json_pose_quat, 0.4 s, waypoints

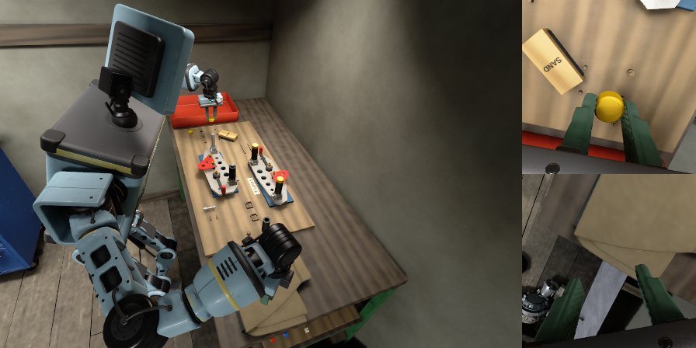R 508 -415 204, 0 0 -100, 52 86 0, 52. L 302 510 165, 0 1 -100, -95 -30 -1, 26. Base. Camera 401 -733 903, 11 74 -67, 99 -8 9
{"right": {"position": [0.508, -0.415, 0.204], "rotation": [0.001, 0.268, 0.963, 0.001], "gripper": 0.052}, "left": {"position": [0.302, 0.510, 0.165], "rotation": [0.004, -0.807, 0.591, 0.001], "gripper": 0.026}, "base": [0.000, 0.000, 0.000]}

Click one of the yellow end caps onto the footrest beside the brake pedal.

{"left": {"position": [0.343, 0.372, 0.193], "rotation": [0.002, -0.806, 0.591, 0.000], "gripper": 0.000}}
